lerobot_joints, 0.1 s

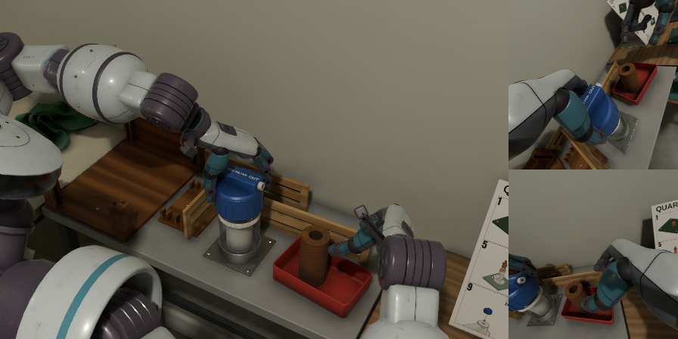R joints 3 57 66 132 92 -73 53, 505 -469 183, 26 66 -71, 93 -38 0, 48, tips 21 11 153, 21 105 155, 9 55 93. L joints 136 17 -81 120 72 -77 61, 558 -212 177, 1 -1 -100, -70 71 -1, 93, tips 21 -3 154, 30 -119 155, 6 -115 155. Torso joints 273. Camera -311 -594 983, 73 29 -62, 37 -93 0
{"right_j1.pos": 3.1, "right_j2.pos": 56.8, "right_j3.pos": 66.1, "right_j4.pos": 131.6, "right_j5.pos": 92.1, "right_j6.pos": -72.7, "right_j7.pos": 52.6, "right_grip.pos": 40, "right_thumb_x.pos": 21.2, "right_thumb_y.pos": 11.2, "right_thumb_z.pos": 153.4, "right_index_x.pos": 21.5, "right_index_y.pos": 104.8, "right_index_z.pos": 154.7, "right_middle_x.pos": 8.7, "right_middle_y.pos": 54.5, "right_middle_z.pos": 92.6, "left_j1.pos": 136.1, "left_j2.pos": 17.4, "left_j3.pos": -80.5, "left_j4.pos": 119.6, "left_j5.pos": 71.8, "left_j6.pos": -76.5, "left_j7.pos": 60.7, "left_grip.pos": 78, "left_thumb_x.pos": 21.0, "left_thumb_y.pos": -3.4, "left_thumb_z.pos": 153.5, "left_index_x.pos": 29.9, "left_index_y.pos": -119.2, "left_index_z.pos": 155.4, "left_middle_x.pos": 5.5, "left_middle_y.pos": -115.1, "left_middle_z.pos": 154.9, "t1.pos": 272.6}

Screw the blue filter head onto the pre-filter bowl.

{"right_j1.pos": 3.1, "right_j2.pos": 57.0, "right_j3.pos": 66.1, "right_j4.pos": 131.6, "right_j5.pos": 92.0, "right_j6.pos": -72.8, "right_j7.pos": 52.6, "right_grip.pos": 40, "right_thumb_x.pos": 22.0, "right_thumb_y.pos": 11.0, "right_thumb_z.pos": 153.4, "right_index_x.pos": 21.5, "right_index_y.pos": 105.0, "right_index_z.pos": 154.8, "right_middle_x.pos": 8.8, "right_middle_y.pos": 54.7, "right_middle_z.pos": 92.1, "left_j1.pos": 136.1, "left_j2.pos": 17.4, "left_j3.pos": -80.5, "left_j4.pos": 119.6, "left_j5.pos": 71.8, "left_j6.pos": -76.6, "left_j7.pos": 60.7, "left_grip.pos": 66, "left_thumb_x.pos": 24.0, "left_thumb_y.pos": -41.4, "left_thumb_z.pos": 150.5, "left_index_x.pos": 28.8, "left_index_y.pos": -102.7, "left_index_z.pos": 157.5, "left_middle_x.pos": 5.5, "left_middle_y.pos": -101.5, "left_middle_z.pos": 154.3, "t1.pos": 272.6}
